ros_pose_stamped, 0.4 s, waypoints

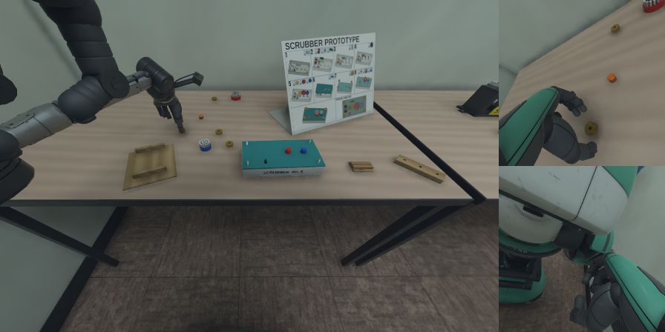R 318 106 314, -1 0 -100, -91 41 1, 10, tips 18 29 106, 17 65 108, 6 43 74, -10 40 66, -22 39 60. L 780 256 36, -1 0 -100, -91 -42 1, 52, tips 15 -13 124, 24 -80 126, 7 -80 126, -10 -40 66, -21 -39 59. Base. Head 0 26. Camera 244 0 370, 69 0 -72, 0 -100 0
right_pose: {position: {x: 0.3180, y: 0.1060, z: 0.3140}, orientation: {x: 0.542, y: -0.840, z: -0.003, w: 0.003}}
right_gripper: {position: 0.0100}
right_thumb: {thumb_x: 0.0177, thumb_y: 0.0291, thumb_z: 0.1064}
right_index: {index_x: 0.0174, index_y: 0.0650, index_z: 0.1079}
right_middle: {middle_x: 0.0065, middle_y: 0.0431, middle_z: 0.0738}
right_ring: {ring_x: -0.0097, ring_y: 0.0402, ring_z: 0.0657}
right_little: {little_x: -0.0217, little_y: 0.0387, little_z: 0.0595}
left_pose: {position: {x: 0.7797, y: 0.2559, z: 0.0363}, orientation: {x: 0.842, y: -0.540, z: -0.005, w: 0.003}}
left_gripper: {position: 0.0522}
left_thumb: {thumb_x: 0.0148, thumb_y: -0.0129, thumb_z: 0.1244}
left_index: {index_x: 0.0238, index_y: -0.0802, index_z: 0.1257}
left_middle: {middle_x: 0.0068, middle_y: -0.0800, middle_z: 0.1257}
left_ring: {ring_x: -0.0097, ring_y: -0.0400, ring_z: 0.0659}
left_little: {little_x: -0.0210, little_y: -0.0390, little_z: 0.0594}
base: {forward: 0.0000, left: 0.0000, turn_left: 0.000}
head: {pan: 0.000, tilt: 0.448}

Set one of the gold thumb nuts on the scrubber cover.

right_pose: {position: {x: 0.3178, y: 0.1059, z: 0.3141}, orientation: {x: 0.542, y: -0.840, z: -0.003, w: 0.003}}
right_thumb: {thumb_x: 0.0176, thumb_y: 0.0295, thumb_z: 0.1064}
right_index: {index_x: 0.0173, index_y: 0.0648, index_z: 0.1078}
right_middle: {middle_x: 0.0064, middle_y: 0.0432, middle_z: 0.0734}
right_ring: {ring_x: -0.0100, ring_y: 0.0407, ring_z: 0.0656}
right_little: {little_x: -0.0215, little_y: 0.0387, little_z: 0.0595}
left_pose: {position: {x: 0.7790, y: 0.2547, z: 0.0302}, orientation: {x: 0.842, y: -0.540, z: -0.002, w: 0.002}}
left_thumb: {thumb_x: 0.0149, thumb_y: -0.0135, thumb_z: 0.1243}
left_index: {index_x: 0.0240, index_y: -0.0798, index_z: 0.1255}
left_middle: {middle_x: 0.0068, middle_y: -0.0802, middle_z: 0.1257}
left_ring: {ring_x: -0.0098, ring_y: -0.0400, ring_z: 0.0657}
left_little: {little_x: -0.0208, little_y: -0.0390, little_z: 0.0594}
base: {forward: -0.0001, left: 0.0000, turn_left: 0.000}
